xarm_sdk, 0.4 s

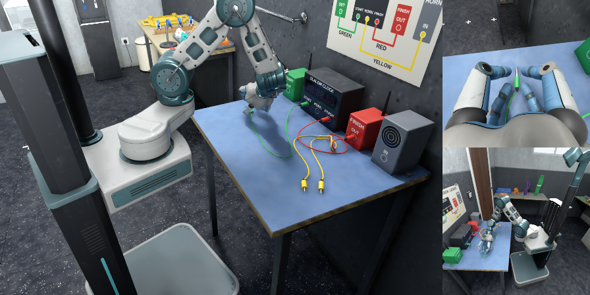R 547 96 53, 29 71 -64, 48 -69 -54, 34, tips 0 -26 158, 27 0 158, 0 27 157, -26 0 157. Base. Camera -185 -718 614, 47 66 -58, 80 -60 -4
arm.set_servo_cartesian([546.7, 95.8, 52.8, -139.7, -32.8, 10.0])
arm.set_gripper_position(180)
arm.move_thumb(0.0, -26.4, 157.8)
arm.move_index(26.9, 0.0, 157.8)
arm.move_middle(0.0, 26.5, 157.4)
arm.move_ring(-26.0, 0.0, 157.1)
base.move(0.0, 0.0, 0.0)

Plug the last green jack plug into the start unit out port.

arm.set_servo_cartesian([552.2, 105.0, 30.9, -139.8, -32.8, 10.2])
arm.set_gripper_position(183)
arm.move_index(26.6, 0.0, 157.6)
arm.move_middle(0.0, 26.0, 157.4)
arm.move_ring(-26.1, 0.0, 157.1)
